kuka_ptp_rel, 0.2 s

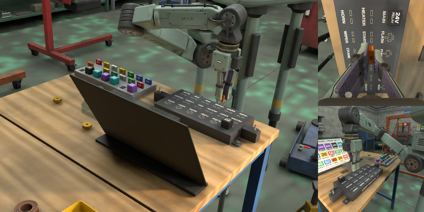R joints 0 115 -66 114 123 -100 11, 384 344 974, 0 -1 -100, 93 37 0, 8. Torso joints 560. Base. Camera 1104 1175 1487, -45 -76 -47, -87 49 5

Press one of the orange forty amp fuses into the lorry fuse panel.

PTP_REL {A1 -7.20, A2 -1.74, A3 -2.76, A4 -3.71, A5 -3.36, A6 -0.52, A7 2.37}
GRIP(0.0)
